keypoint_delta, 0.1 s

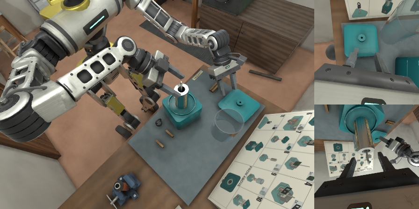R 7 468 323, 71 68 -18, 24 0 97, 65. L 214 621 385, 26 82 -52, -90 0 -44, 47. Base. Camera 707, -12 87 47, 99 14 0

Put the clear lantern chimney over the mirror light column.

R548482482487505472501506528 L500500500 B500500500
